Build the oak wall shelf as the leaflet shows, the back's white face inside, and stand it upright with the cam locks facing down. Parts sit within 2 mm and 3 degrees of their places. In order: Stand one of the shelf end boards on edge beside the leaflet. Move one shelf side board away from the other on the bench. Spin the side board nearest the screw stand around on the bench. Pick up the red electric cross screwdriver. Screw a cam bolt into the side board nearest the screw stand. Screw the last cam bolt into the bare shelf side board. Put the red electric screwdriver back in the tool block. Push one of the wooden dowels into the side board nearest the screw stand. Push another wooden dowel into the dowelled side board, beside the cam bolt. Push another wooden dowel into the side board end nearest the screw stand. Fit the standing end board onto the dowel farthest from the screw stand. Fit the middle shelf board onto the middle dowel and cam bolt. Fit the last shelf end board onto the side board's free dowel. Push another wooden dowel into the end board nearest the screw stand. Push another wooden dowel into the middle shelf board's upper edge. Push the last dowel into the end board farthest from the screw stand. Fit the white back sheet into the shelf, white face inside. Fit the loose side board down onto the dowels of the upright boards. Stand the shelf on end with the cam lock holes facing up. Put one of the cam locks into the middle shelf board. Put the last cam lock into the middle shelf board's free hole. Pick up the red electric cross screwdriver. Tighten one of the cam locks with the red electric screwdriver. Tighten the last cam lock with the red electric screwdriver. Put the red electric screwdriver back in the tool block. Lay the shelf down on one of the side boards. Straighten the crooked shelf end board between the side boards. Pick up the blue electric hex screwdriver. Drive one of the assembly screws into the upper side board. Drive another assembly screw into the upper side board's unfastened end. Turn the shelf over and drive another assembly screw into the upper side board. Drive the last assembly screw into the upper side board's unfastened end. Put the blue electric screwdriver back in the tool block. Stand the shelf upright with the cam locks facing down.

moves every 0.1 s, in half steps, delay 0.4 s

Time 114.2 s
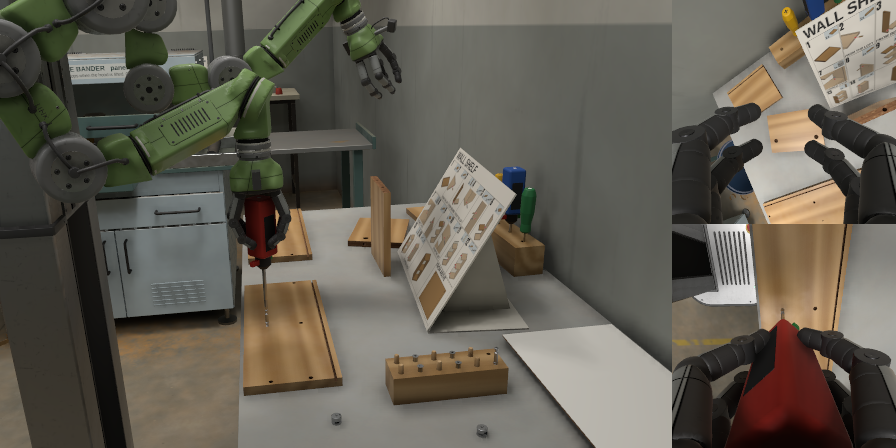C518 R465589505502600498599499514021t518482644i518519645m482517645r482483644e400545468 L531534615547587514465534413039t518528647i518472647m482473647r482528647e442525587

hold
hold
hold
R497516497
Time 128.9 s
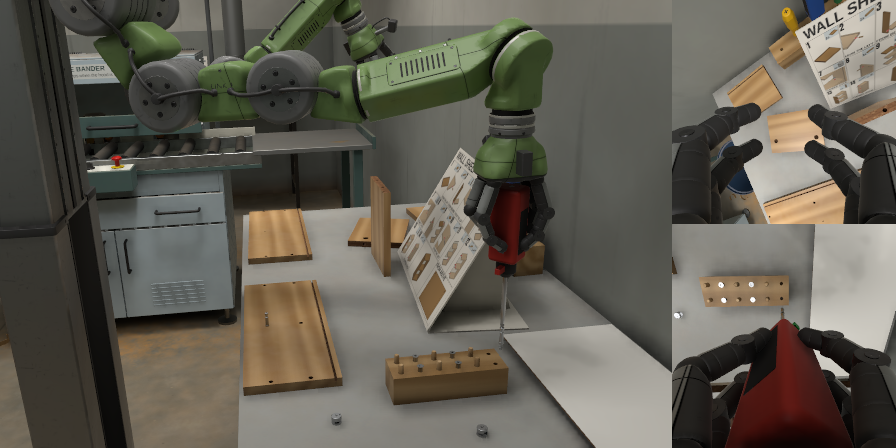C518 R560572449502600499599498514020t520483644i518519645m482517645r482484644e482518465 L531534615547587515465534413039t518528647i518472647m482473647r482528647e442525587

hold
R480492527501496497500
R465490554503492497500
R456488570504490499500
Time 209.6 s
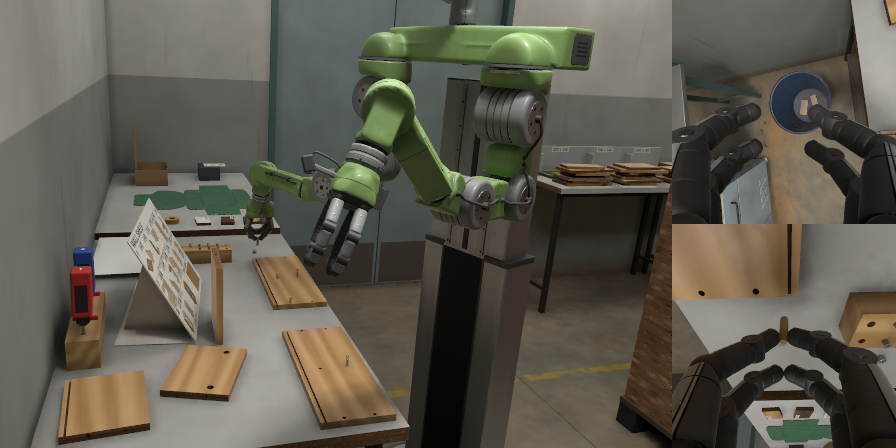C516 R442646734488592539404500472005t518490646i518510646m482507645r482492645e504582657 L501567456466587464487534593039t518528647i518472647m482473647r482528647e565557524

R502500502
hold
hold
R502502500
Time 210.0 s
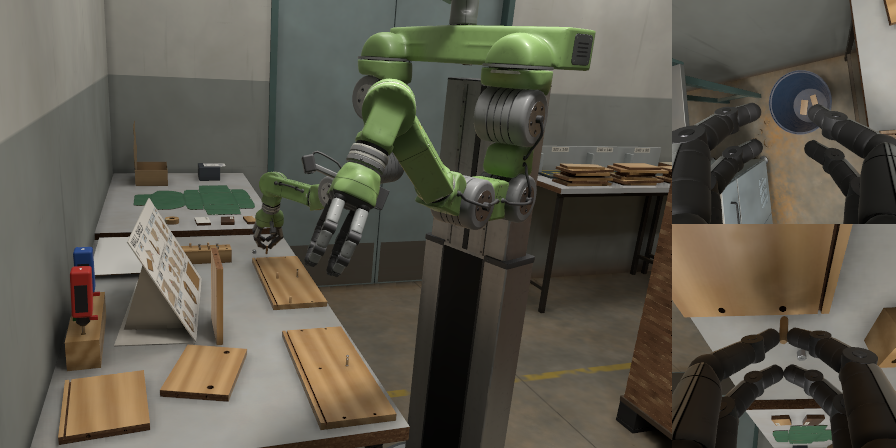C516 R449653735488591540404500472005t518490646i518510646m482507645r482492645e509586654 L501567456466587464487534593039t518528647i518472647m482473647r482528647e565557524

R502508500
R502510500
R502510500500498498500
R502512500
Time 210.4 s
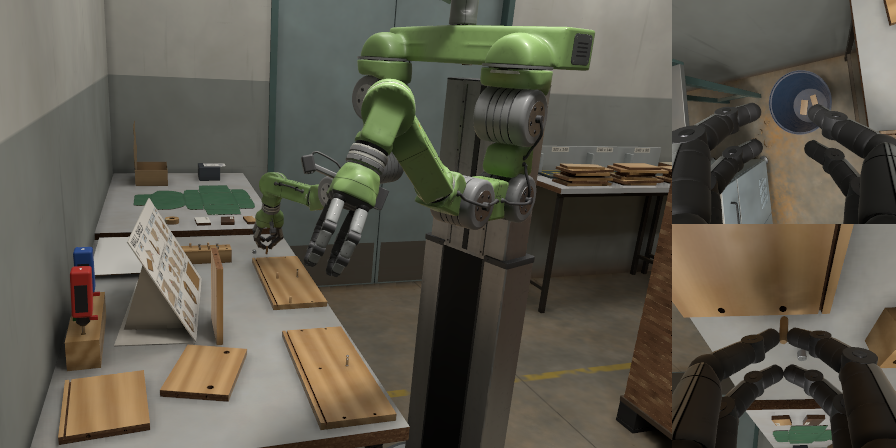C516 R449653736488591541404500472005t518490646i518510646m482507645r482492645e509586654 L501567456466587464487534593039t518528647i518472647m482473647r482528647e565557524

R502512500
R502508500
R502504500
R502502500
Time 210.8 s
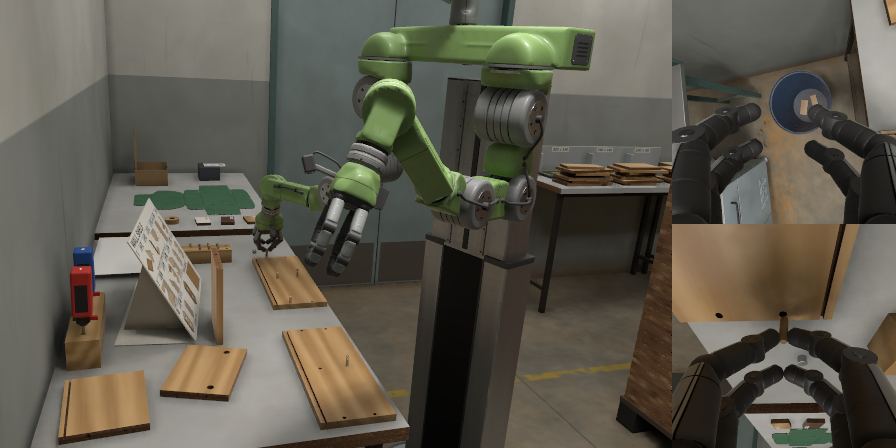C516 R449655735488591540404501471005t518490646i518510646m482507645r482492645e509586655 L501567456466587464487534593039t518528647i518472647m482473647r482528647e565557524

hold
hold
Rt500501500i500498500
Rt500500501i500499500
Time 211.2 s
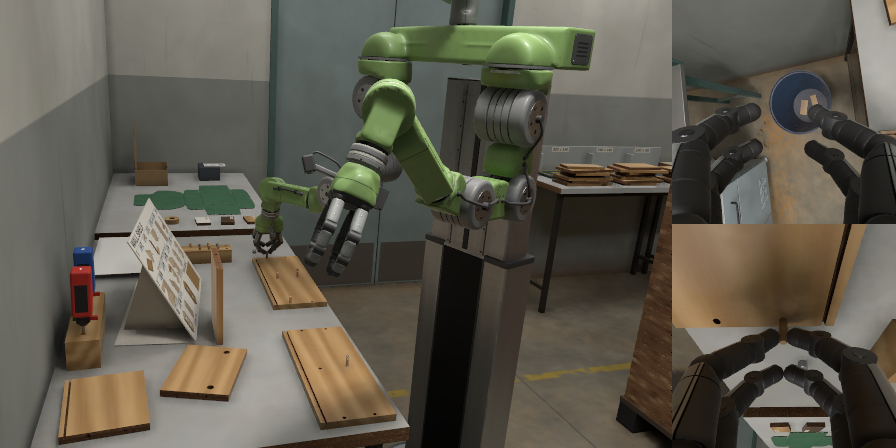C516 R449657735489591540404501471005t518489646i518510645m482507645r482492645e508586655 L501567456466587464487534593039t518528647i518472647m482473647r482528647e565557524

Rt500499500i500501500m500501500r500499500
Rt500498500i500502500m500502500r500498500
Rt500498499i500503500m500503500r500497500
hold
Rt500498500i500502500m500504501r500497501
Ri500502500m500505501r500497501
R504490499i500502501m500505502r500497502
R504474499t500499501r500497501
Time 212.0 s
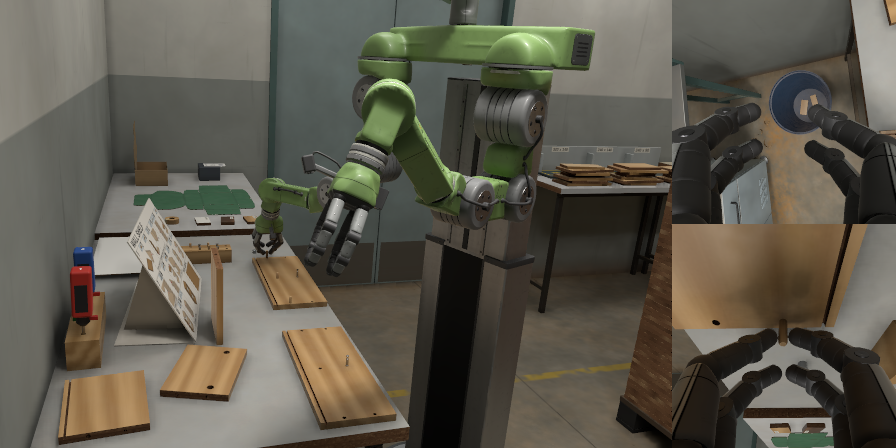C516 R449658735489591540404501471010t518487646i518512646m482509645r482489645e508586655 L501567456466587464487534593039t518528647i518472647m482473647r482528647e565557524

R509468502
R522478508
R524492509
hold
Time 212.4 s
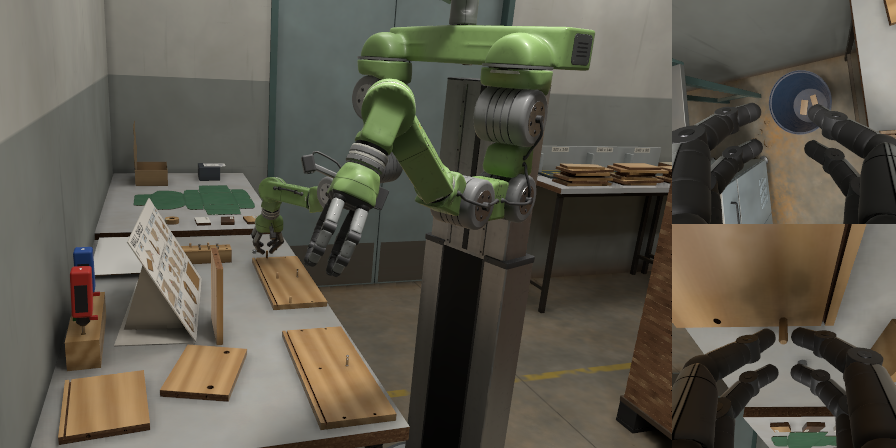C516 R449656735488591540404501471014t518485646i518515646m482514646r482486646e508586655 L501567456466587464487534593039t518528647i518472647m482473647r482528647e565557524

R504504501
R502506500
R502508500
R504510499
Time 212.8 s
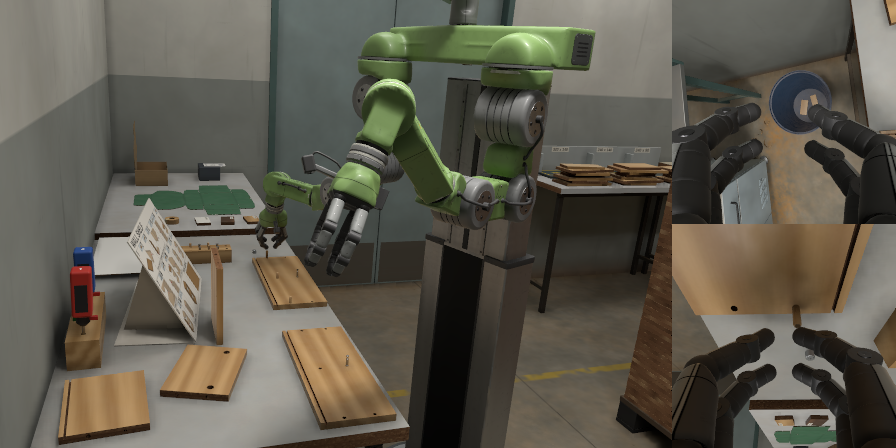C516 R452653737488591540404501471015t518485647i518515647m482515647r482485647e510586654 L501567456466587464487534593039t518528647i518472647m482473647r482528647e565557524

R504512499
R504516499i500502501
R504518499
R506522499
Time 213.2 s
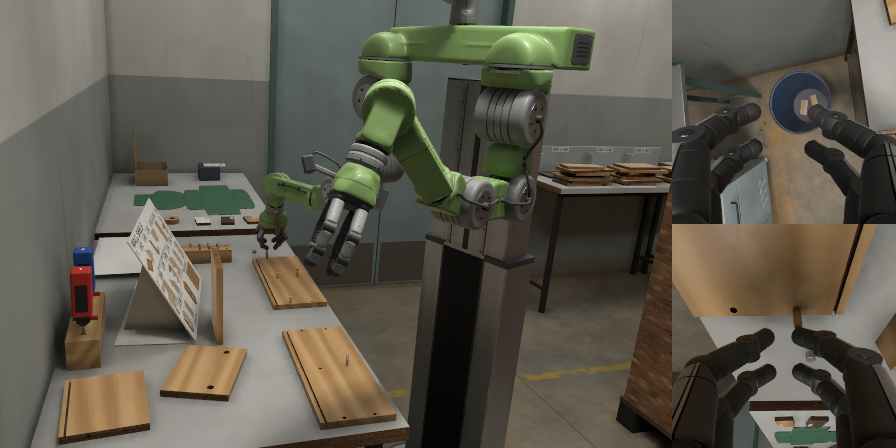C516 R452654737488591540404501471014t518485647i518514646m482515647r482485647e510586654 L501567455466587464487534593039t518528647i518472647m482473647r482528647e565557524

R506524499i500503502
R506526499
R506526499i500504503
R508526498i500505504
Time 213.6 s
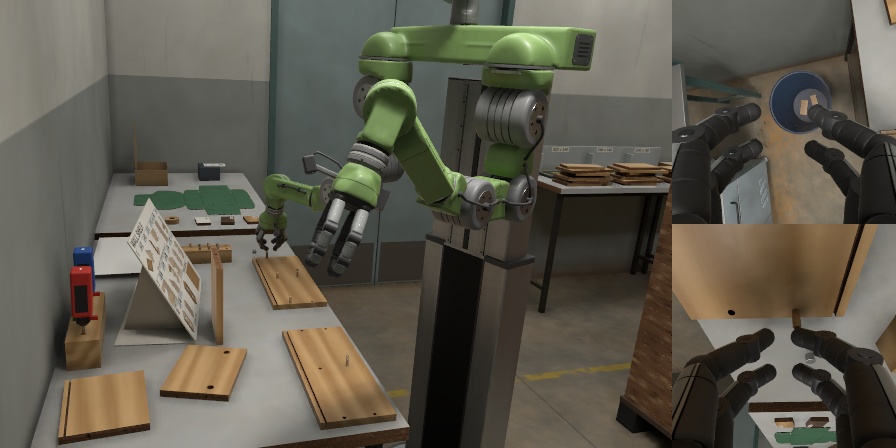C516 R452655737488591540404500471013t518485647i518514645m482515647r482485647e510586655 L501567455466587464487534593039t518528647i518472647m482473647r482528647e565557524

Ri500506504
Ri500507505
hold
Ri500508505
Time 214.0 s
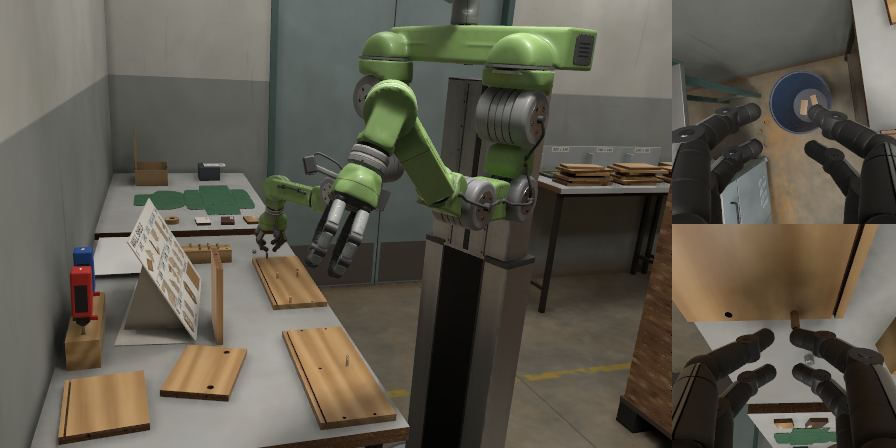C516 R452656737487591540404499471012t518485647i518513644m482515647r482485647e510586655 L501567455466587464487533593039t518528647i518472647m482473647r482528647e565557524

R508524498i500508505
Ri500509505
R508528498
Ri500510506
R508530498
Ri500511506
hold
Ri500512506
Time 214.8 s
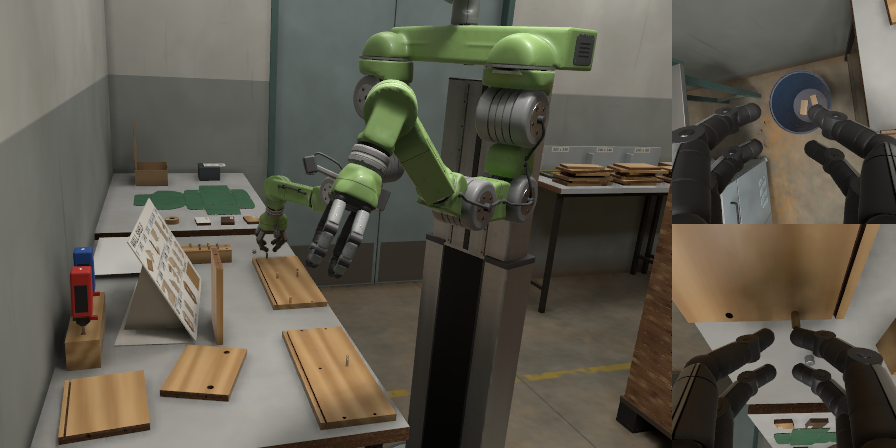C516 R452656737487591540404499471013t518485647i518513645m482515647r482485647e510586655 L501567455466587464487533593039t518528647i518472647m482473647r482528647e565557524

R506532499
Ri500513505
R508518500i500514505
R508494500i500515506
R504482499i500514505
R500484500
Ri500495497
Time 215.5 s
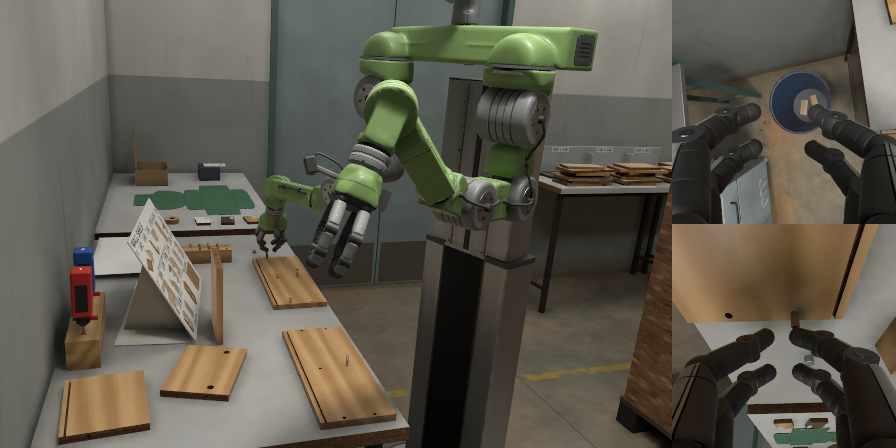C516 R452656737487591540404499471012t518485647i518513646m482515647r482485647e510586655 L501567455466587464487533593039t518528647i518472647m482473647r482528647e565557524

Ri500490496
Ri500490496
hold
B500499499
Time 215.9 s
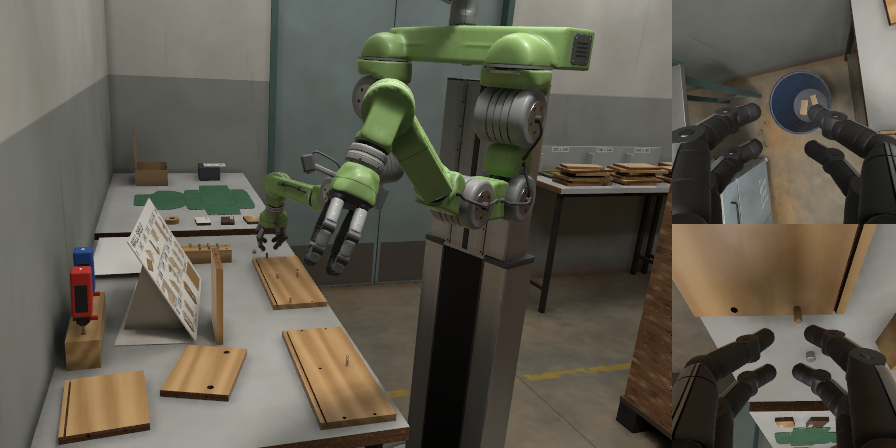C516 R452653737488591540404501471026t518485647i518527651m482515647r482485647e510586654 L500567456466587464487534593039t518528647i518472647m482473647r482528647e565557524

B499493491
B497484475
B494474458
B491467445
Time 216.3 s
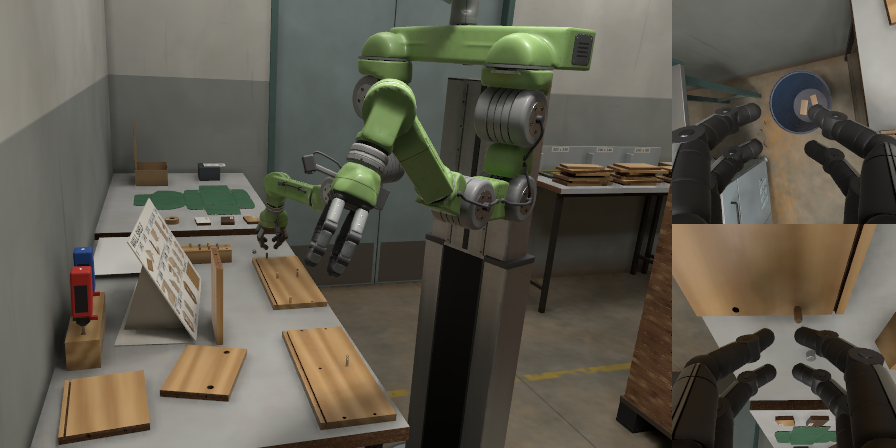C516 R453653737488591540404501471016t518485647i518517647m482515647r482485647e510586654 L501567455466587464487534593039t518528647i518472647m482473647r482528647e565557524

B490461437
B489459434
B490461436
B491466444
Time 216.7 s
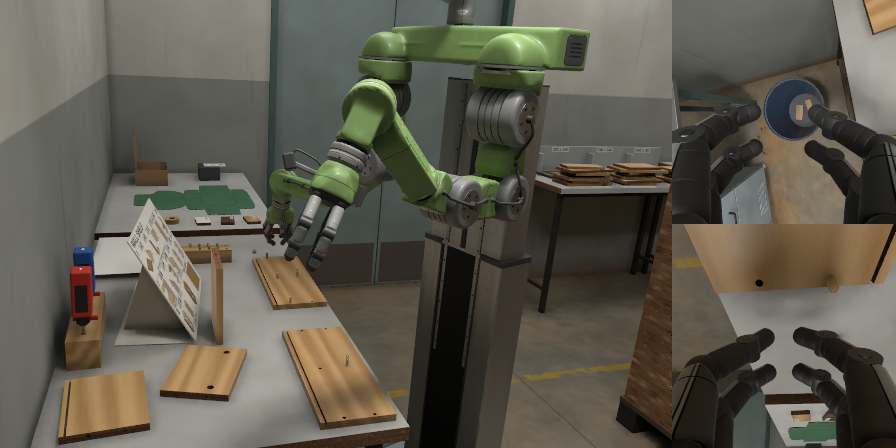C516 R460652749491590542403501478015t518485647i518516647m482515647r482485647e511586664 L489568465464587467493533594039t518528647i518472647m482472647r482528647e557557530

B493474456
B496484472
B499494489
hold
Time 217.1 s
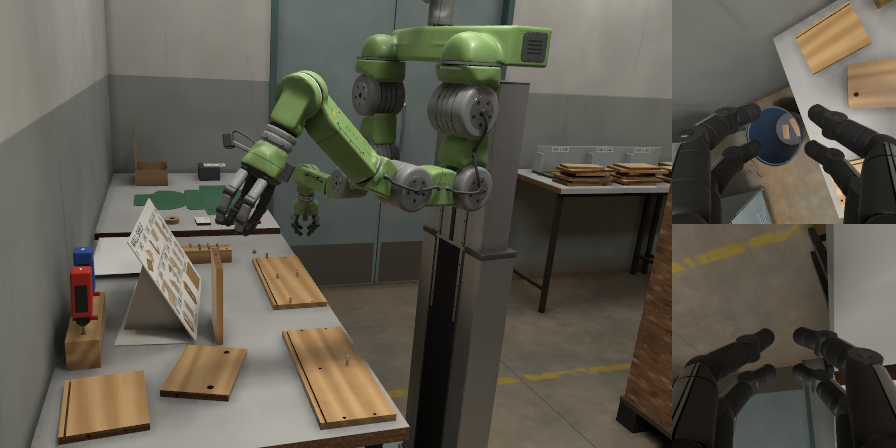C516 R483654787499591541400501496015t518485647i518516647m482515647r482485647e518586692 L458567504458587473512534593039t518528647i518472647m482473647r482528647e538557552

hold
hold
hold
hold
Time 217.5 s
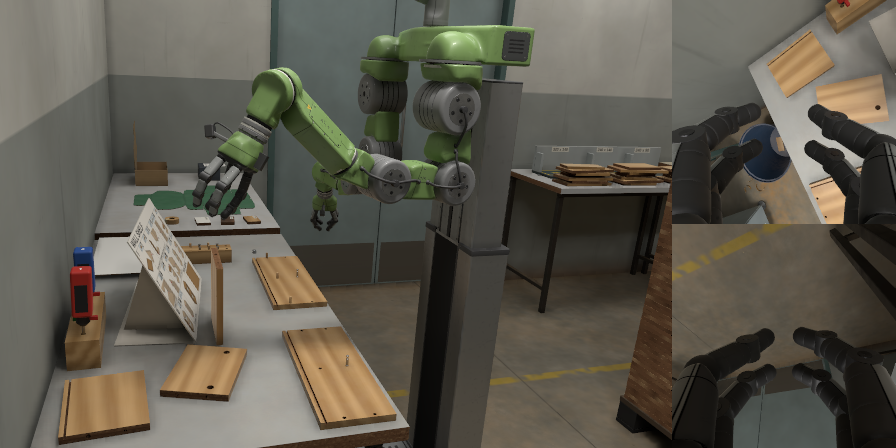C516 R498654803503591541400501506015t518485647i518516647m482515647r482485647e524586704 L446566522456587477520534592039t518528647i518472647m482473647r482528647e530557563

hold
hold
hold
L502502500500502500500
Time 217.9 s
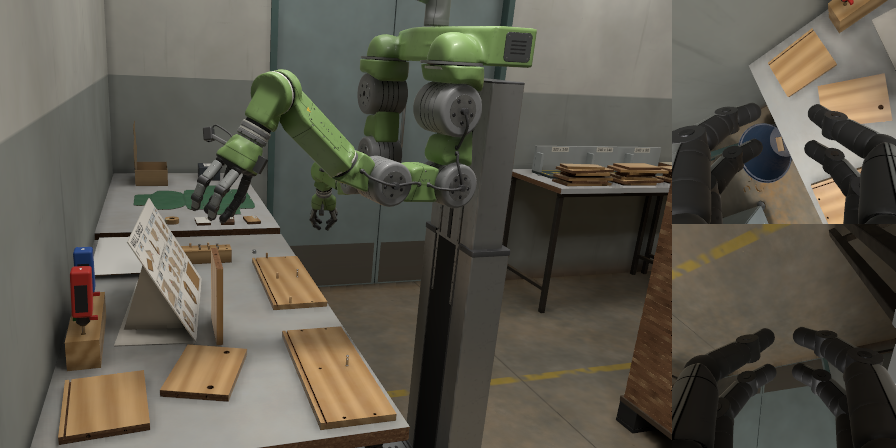C516 R497653801503591542400501505015t518485647i518516647m482515647r482485647e524586704 L446567520456587478520533592039t518528647i518472647m482473647r482528647e530557563

Re500498500 L496512528499508496500e492512510
L488522560498516490500e489514517
L485532575499522488500e492510522
L487536574499522488500e496508521
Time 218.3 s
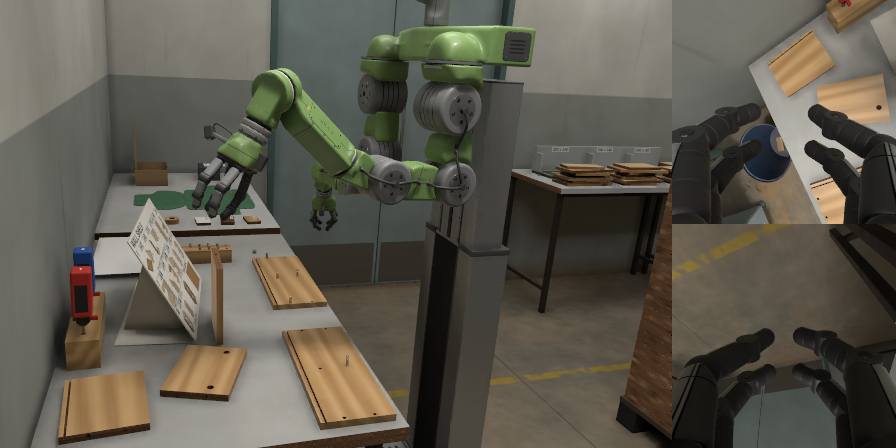C516 R497653802503591542400501505015t518485647i518516647m482515647r482485647e524586704 L446567521456587478520534592039t518528647i518472647m482473647r482528647e530557563

L492534561499520488500e495506517
L495526546500516490500e495504513
L494528548502518489500e495504513
L492534557502520489500e493504516
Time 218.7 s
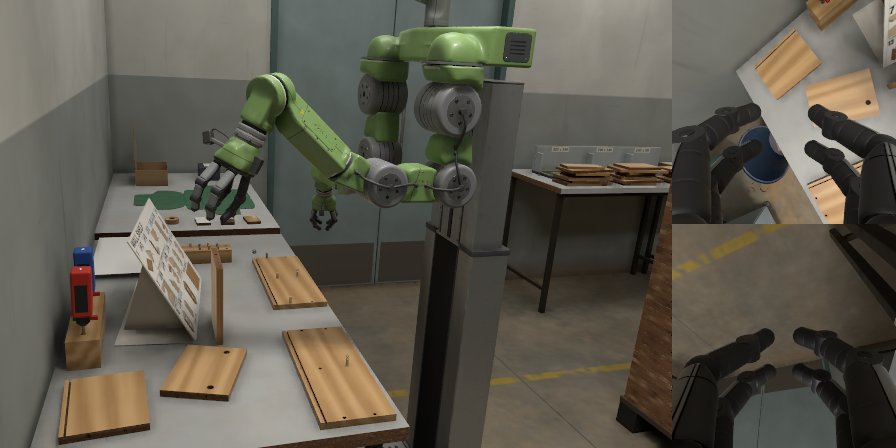C516 R497653801503591542400501505015t518485647i518516647m482515647r482485647e524586704 L444571531459589481531533589039t518528647i518472647m482472647r482528647e529559566

R502498500 L493530555500518490500e493504516
L494526548500516492500
L492528551500518490500
L492532559502522489500
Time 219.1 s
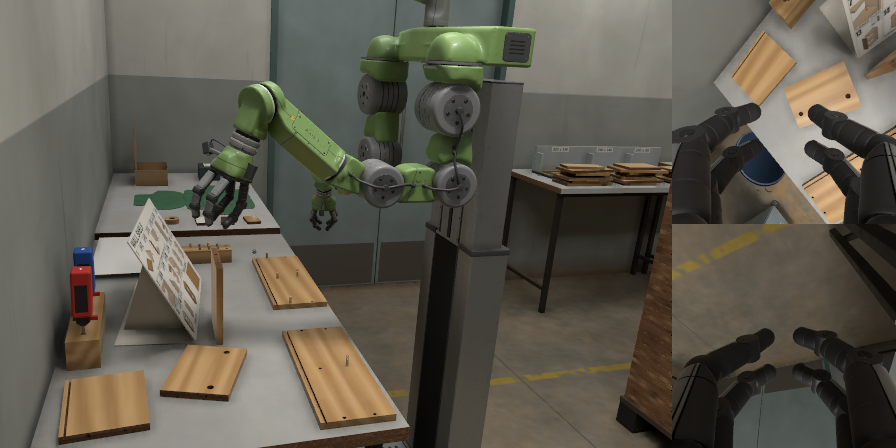C516 R497653802503591542400501505015t518485647i518516647m482515647r482485647e524586704 L442578544464592486546530584039t518528647i518472647m482472647r482528647e528561570

L493530553502520489500
L493528546500516492500
L492534559500520490500
L489540574501526485500
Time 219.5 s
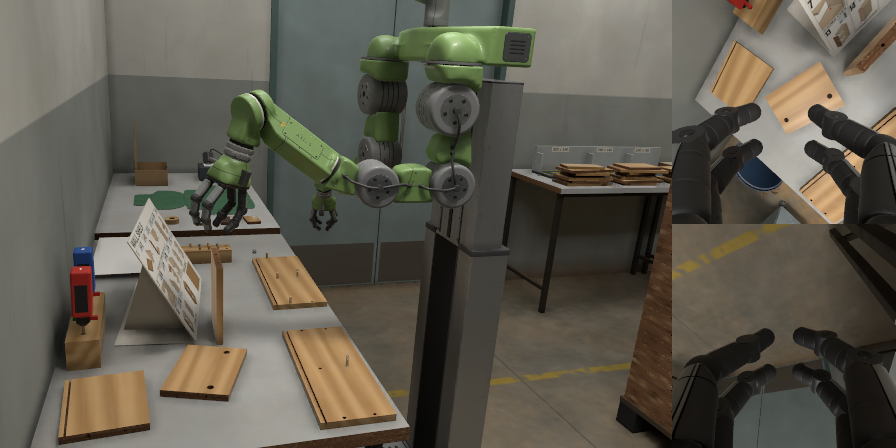C516 R497653802503591542400501505015t518485647i518516647m482515647r482485647e524586704 L440585556470595490559526576039t518528647i518472647m482472647r482528647e526561573

L490538570501524487500
L492532559500520490500
L493530553500518490500
L493530553502520489500
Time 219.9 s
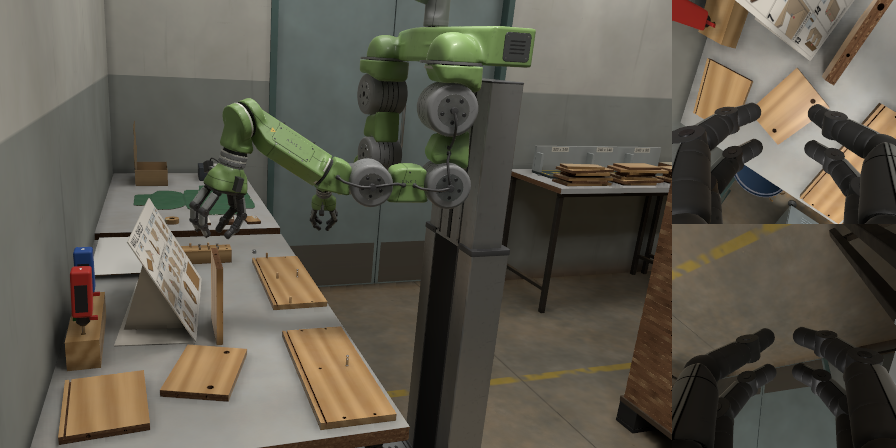C516 R497653802503591542400501505015t518485647i518516647m482515647r482485647e524586704 L438592568477597494571521567039t518528647i518472647m482472647r482528647e523562577

L493528553502518491500
L492526551500518492500
L493528553500518492500
L492532557500520490500
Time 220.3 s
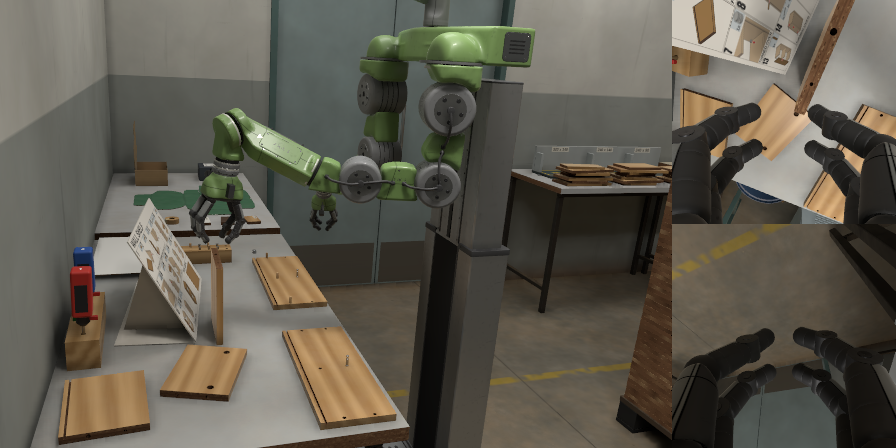C516 R497653802503591542400501505015t518485647i518516647m482515647r482485647e524586704 L435600582485599497583514554039t518528647i518472647m482472647r482528647e518561581

L490534561501522487500
L492534559502522489500
L497520535501514494500
L501506512
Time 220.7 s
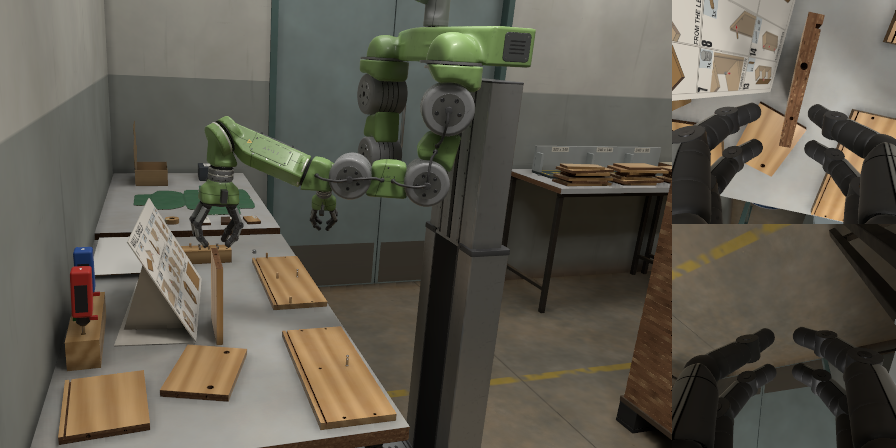C516 R497653802503591542400501505015t518485647i518516647m482515647r482485647e524586704 L433607594493600499590507542039t518528647i518472647m482472647r482528647e513560586

hold
L504498497502500502500
hold
L502500498t500497500i500503500m500503500r500497500
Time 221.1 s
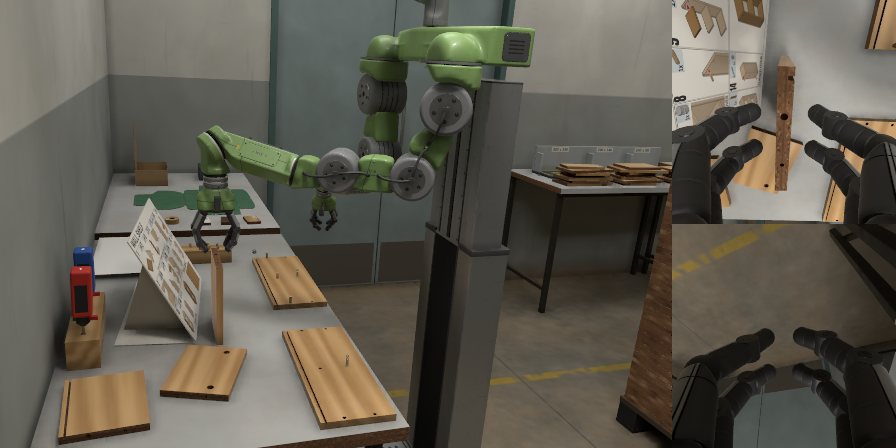C516 R497653802503591542400501505015t518485647i518516647m482515647r482485647e524586704 L431613605501600499596499529039t518528647i518472647m482472647r482528647e507558591

L502516500500502502500t500495499i500507499m500507499r500493499
L502532500t500482494i500525491m500525491r500475491
L504540499t500497499i500504499m500504499r500496499
L504538499t500504502i500494502m500494502r500506502
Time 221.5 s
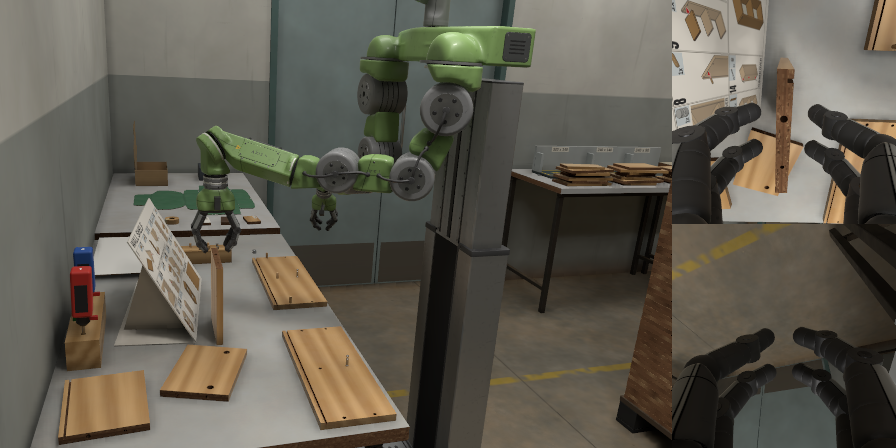C516 R497653802503591542400501505015t518485647i518516647m482515647r482485647e524586704 L431613606500600500596500529039t518528647i518472647m482472647r482528647e507558591

Re498498502 L504540499i500487505m500487505r500513505e502526500
L502536500
L502520498i500498500m500498500r500502500
hold
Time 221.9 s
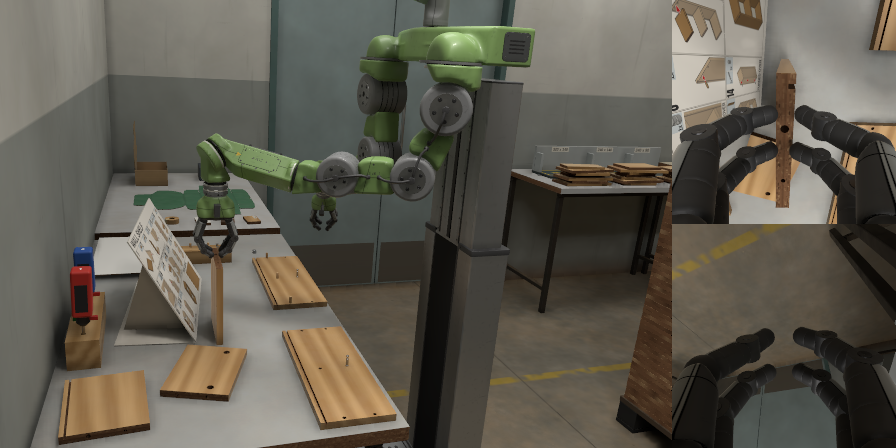C516 R497653802503591542400501505015t518485647i518516647m482515647r482485647e524586704 L431619606500600500596500528012t518516643i518488642m482488642r482512642e507561591

hold
Lt500497500i500502500m500503500r500498500
Lt500491499i500508500m500508500r500492500
Lt500489499i500511500m500511500r500489500
